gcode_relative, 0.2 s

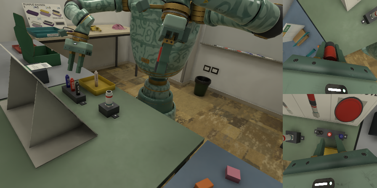R 541 -74 126, 36 11 -93, 34 -94 2, 33. L 526 361 265, 33 9 -94, -73 -60 -31, 30. Base. Camera 883 601 420, -67 -56 -48, -67 73 9

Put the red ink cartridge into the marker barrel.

T1 G91 G1 X7.5 Y2.9 Z-18.2 A0.4 B0.4 C0.1 S33.5
T2 G91 G1 X0.0 Y0.0 Z0.0 A0.0 B0.0 C0.0 S0.4
